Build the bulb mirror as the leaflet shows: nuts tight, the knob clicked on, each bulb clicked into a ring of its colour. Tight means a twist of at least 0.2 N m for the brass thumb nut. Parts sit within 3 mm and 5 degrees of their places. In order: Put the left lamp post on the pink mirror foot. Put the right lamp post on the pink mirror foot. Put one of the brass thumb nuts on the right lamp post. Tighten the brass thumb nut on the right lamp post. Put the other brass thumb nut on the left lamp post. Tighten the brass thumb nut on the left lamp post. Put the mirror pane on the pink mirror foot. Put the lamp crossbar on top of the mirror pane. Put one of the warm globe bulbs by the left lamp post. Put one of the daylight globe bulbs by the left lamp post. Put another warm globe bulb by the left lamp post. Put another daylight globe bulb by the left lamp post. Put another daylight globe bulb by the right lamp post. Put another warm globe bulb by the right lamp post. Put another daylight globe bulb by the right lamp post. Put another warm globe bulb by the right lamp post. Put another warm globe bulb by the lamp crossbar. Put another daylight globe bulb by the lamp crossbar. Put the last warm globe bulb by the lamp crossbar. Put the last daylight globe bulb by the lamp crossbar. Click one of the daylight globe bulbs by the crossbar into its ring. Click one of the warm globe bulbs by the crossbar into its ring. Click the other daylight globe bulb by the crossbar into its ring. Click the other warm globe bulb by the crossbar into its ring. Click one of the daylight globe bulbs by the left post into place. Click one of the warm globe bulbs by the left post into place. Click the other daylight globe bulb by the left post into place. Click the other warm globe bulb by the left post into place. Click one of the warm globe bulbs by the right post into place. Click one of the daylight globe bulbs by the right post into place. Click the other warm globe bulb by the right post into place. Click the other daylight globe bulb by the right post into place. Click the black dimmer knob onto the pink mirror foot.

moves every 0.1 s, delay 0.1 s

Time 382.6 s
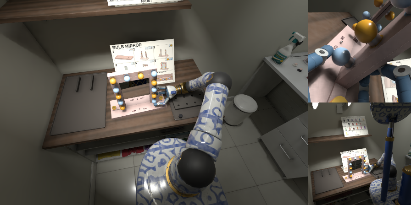C555 R501670382404512476474478594046t500444646i506518639m491515640e568600345 E490555

R499496503505499501500t500490500i522505506m480507505
R498494505506499501500t500484500i538514507m468512506
R498494505507499502500t500481499i545514505m463515505
R498494505508499502500t500486500i535512502m468514502
R499496504t500490500i523509500m475512500
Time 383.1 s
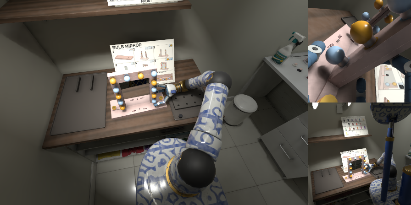C555 R500668384404512475473469591094t500427646i539528647m463524646e568599346 E490555

R499498502502500501500i514507500m483509500
Rt500499501i508504500m490505500
hold
Rt500501500m498501500
R505499501
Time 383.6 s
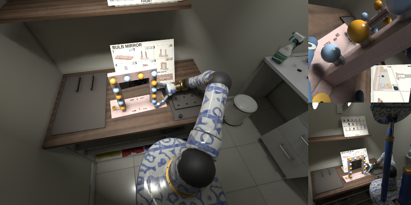C555 R500667385404512475473464589138t500418647i565538647m436537647e568599346 E490555

R511498502
R521495502502499500500t500501500
R530490501504497500500t500502500i499499500
R537482495509493501500t500508500i494497500m505497500
R539474485515489502500t500513500i490494500m510494500
